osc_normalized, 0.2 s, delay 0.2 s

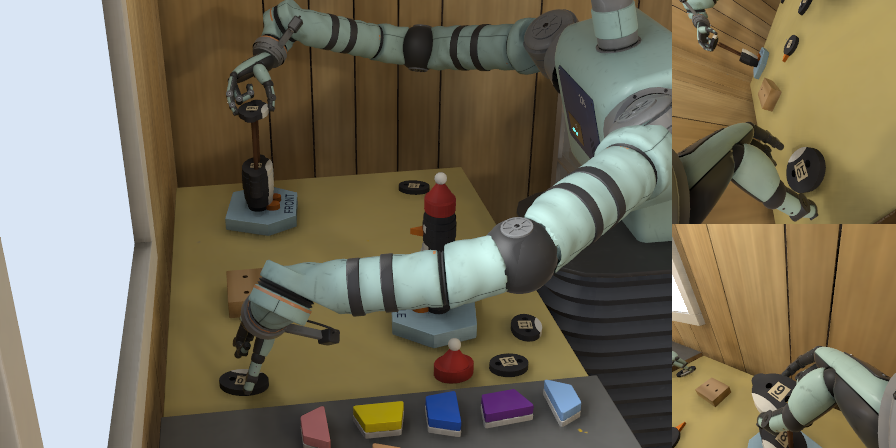R 664 -215 217, -14 73 -67, 98 18 -1, 34, tips 13 8 105, 13 71 105, 6 38 53. L 688 318 29, 34 6 -94, -16 99 0, 50, tips 13 3 104, 13 -82 105, 5 -37 62. Base. Camera 626 1424 805, -6 -89 -45, -100 8 -2

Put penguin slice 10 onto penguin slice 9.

[0.001, 0.001, -0.074, -0.002, 0.001, 0.017, 0.53, 0.000, 0.000, 0.000, 0.000, 0.000, 0.000, 0.000, 0.000, 0.000, 0.000, 0.000, 0.000, 0.000, 0.000, 0.000, -0.25, 0.000, 0.000, 0.000, 0.000, 0.000, 0.000, 0.000, 0.000, 0.000, 0.000, 0.000, 0.000]
